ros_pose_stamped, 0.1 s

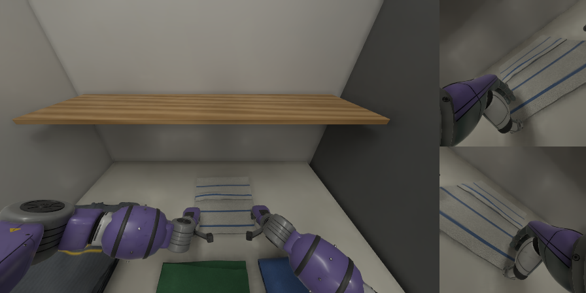R 418 -152 832, 7 0 -100, 100 2 7, 44, tips 15 17 124, 21 77 125, 4 76 125, -13 77 122. L 410 97 832, 7 0 -100, -100 -3 -7, 44, tips 15 -17 124, 21 -76 125, 4 -77 125, -12 -78 122. Base. Head 0 34. Camera 92 0 1452, 83 0 -56, 0 -100 0
right_pose: {position: {x: 0.4184, y: -0.1519, z: 0.8319}, orientation: {x: 0.699, y: 0.714, z: 0.025, w: 0.025}}
right_gripper: {position: 0.0443}
right_thumb: {thumb_x: 0.0147, thumb_y: 0.0171, thumb_z: 0.1242}
right_index: {index_x: 0.0215, index_y: 0.0767, index_z: 0.1253}
right_middle: {middle_x: 0.0041, middle_y: 0.0761, middle_z: 0.1252}
right_ring: {ring_x: -0.0127, ring_y: 0.0767, ring_z: 0.1219}
left_pose: {position: {x: 0.4103, y: 0.0975, z: 0.8319}, orientation: {x: -0.716, y: 0.698, z: -0.024, w: 0.025}}
left_gripper: {position: 0.0444}
left_thumb: {thumb_x: 0.0152, thumb_y: -0.0172, thumb_z: 0.1241}
left_index: {index_x: 0.0212, index_y: -0.0762, index_z: 0.1254}
left_middle: {middle_x: 0.0039, middle_y: -0.0769, middle_z: 0.1252}
left_ring: {ring_x: -0.0120, ring_y: -0.0776, ring_z: 0.1219}
base: {forward: 0.0000, left: 0.0000, turn_left: 0.000}
head: {pan: -0.001, tilt: 0.599}

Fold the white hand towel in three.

right_pose: {position: {x: 0.4184, y: -0.1509, z: 0.8199}, orientation: {x: 0.699, y: 0.714, z: 0.025, w: 0.025}}
right_gripper: {position: 0.0447}
right_thumb: {thumb_x: 0.0148, thumb_y: 0.0170, thumb_z: 0.1242}
right_index: {index_x: 0.0218, index_y: 0.0763, index_z: 0.1253}
right_middle: {middle_x: 0.0041, middle_y: 0.0769, middle_z: 0.1252}
right_ring: {ring_x: -0.0127, ring_y: 0.0773, ring_z: 0.1218}
left_pose: {position: {x: 0.4122, y: 0.0955, z: 0.8199}, orientation: {x: -0.716, y: 0.698, z: -0.024, w: 0.025}}
left_gripper: {position: 0.0448}
left_thumb: {thumb_x: 0.0152, thumb_y: -0.0167, thumb_z: 0.1249}
left_index: {index_x: 0.0204, index_y: -0.0770, index_z: 0.1254}
left_ring: {ring_x: -0.0121, ring_y: -0.0783, ring_z: 0.1218}
base: {forward: -0.0002, left: 0.0000, turn_left: 0.000}
head: {pan: -0.003, tilt: 0.598}
